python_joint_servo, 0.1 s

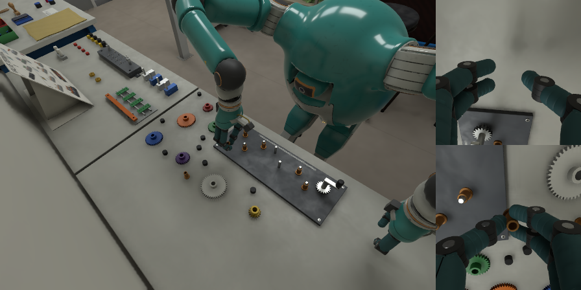R joints 139 48 -96 102 105 -74 73, 494 -21 88, 11 1 -99, 99 12 11, 1, tips 0 -10 146, 12 9 147, -12 8 147. L joints 142 112 -113 118 -77 86 38, 401 413 71, -6 0 -100, 99 11 -6, 27, tips 0 23 146, 12 -21 147, -12 -22 147. Torso joints 352. Base. Camera 747 326 639, -32 -52 -79, -77 62 -10
right.servo_j([2.422, 0.843, -1.678, 1.789, 1.833, -1.295, 1.282])
right.gripper.move(0.001)
right.move_thumb(0.000, -0.010, 0.146)
right.move_index(0.012, 0.009, 0.147)
right.move_middle(-0.012, 0.008, 0.147)
left.servo_j([2.478, 1.946, -1.980, 2.052, -1.338, 1.500, 0.655])
left.gripper.move(0.027)
left.move_thumb(0.000, 0.023, 0.146)
left.move_index(0.012, -0.021, 0.147)
left.move_middle(-0.012, -0.022, 0.147)
torso.move(0.352)
base.move(0.000, 0.000, 0.000)

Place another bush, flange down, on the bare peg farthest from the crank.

right.servo_j([2.477, 0.780, -1.682, 1.876, 1.855, -1.262, 1.427])
right.gripper.move(0.000)
right.move_thumb(0.000, -0.005, 0.144)
right.move_index(0.012, 0.006, 0.146)
right.move_middle(-0.012, 0.006, 0.145)
left.servo_j([2.477, 1.946, -1.980, 2.052, -1.339, 1.499, 0.655])
left.gripper.move(0.028)
left.move_index(0.012, -0.022, 0.147)
left.move_middle(-0.012, -0.023, 0.147)
